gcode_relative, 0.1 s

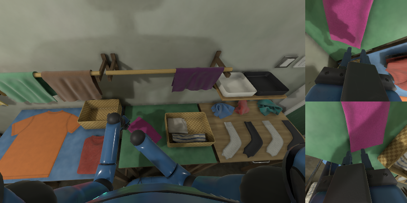R 357 24 852, 14 -15 -98, 67 -71 20, 30. L 503 165 852, 29 -10 -95, -66 70 -28, 30. Base. Head -3 52. Camera 105 -4 1626, 62 -3 -78, -5 -100 0

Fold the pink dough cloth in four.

T1 G91 G1 X3.8 Y-2.4 Z0.9 A0.5 B0.5 C2.0 S30.2
T2 G91 G1 X-1.2 Y-2.8 Z0.9 A-0.5 B0.5 C1.5 S29.6
